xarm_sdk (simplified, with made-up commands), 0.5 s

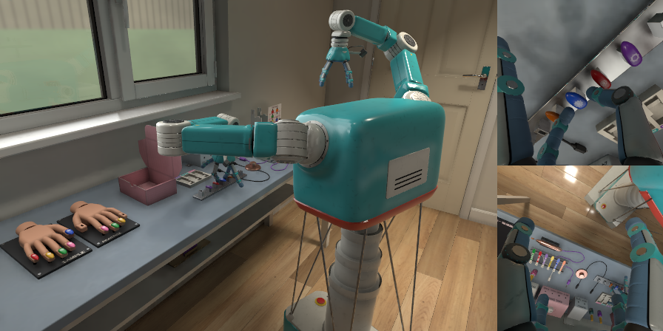R 329 -186 372, 0 0 -100, 0 100 0, 126, tips 0 -73 123, 72 0 123, 0 72 123, -72 0 123. L 462 243 34, 13 5 -99, -33 94 1, 25, tips 0 19 123, 93 0 111, 0 -19 123, -96 0 108. Base. Camera -557 834 560, 76 -53 -37, -57 -82 0
right.set_servo_cartesian([328.7, -185.6, 372.3, 179.9, 0.2, 179.9])
right.set_gripper_position(850)
right.move_thumb(0.0, -72.6, 123.2)
right.move_index(72.4, 0.0, 123.3)
right.move_middle(0.0, 72.4, 123.3)
right.move_ring(-72.4, 0.0, 123.3)
left.set_servo_cartesian([462.0, 243.1, 34.2, 179.6, 7.9, -160.9])
left.set_gripper_position(168)
left.move_thumb(0.0, 19.2, 122.8)
left.move_index(93.1, 0.0, 111.3)
left.move_middle(0.0, -19.1, 123.1)
left.move_ring(-96.2, 0.0, 108.3)
base.move(0.0, 0.0, 0.0)

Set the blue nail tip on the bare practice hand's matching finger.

right.set_servo_cartesian([328.6, -185.7, 372.3, 179.9, 0.2, 179.9])
left.set_servo_cartesian([461.9, 243.2, 33.2, 179.6, 7.9, -160.9])
left.set_gripper_position(102)
left.move_thumb(0.0, 15.2, 122.8)
left.move_index(96.0, 0.0, 108.5)
left.move_middle(0.0, -14.1, 123.1)
left.move_ring(-95.9, 0.0, 108.7)
